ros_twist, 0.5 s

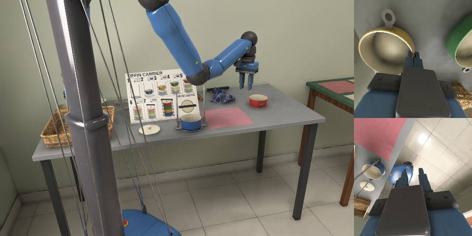R 548 -355 267, 0 0 -100, 3 -100 0, 30. L 232 670 40, 0 0 -100, 68 -73 0, 6. Base. Camera -688 -907 715, 71 57 -42, 61 -79 -4

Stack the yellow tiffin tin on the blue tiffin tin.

right_twist: {linear: {x: 0.000, y: 0.000, z: 0.000}, angular: {x: 0.00, y: 0.00, z: 0.00}}
right_gripper: {position: 0.030}
left_twist: {linear: {x: 0.001, y: -0.022, z: 0.160}, angular: {x: 0.00, y: 0.00, z: 0.00}}
left_gripper: {position: 0.000}
cmd_vel: {linear: {x: 0.000, y: 0.000}, angular: {z: 0.000}}
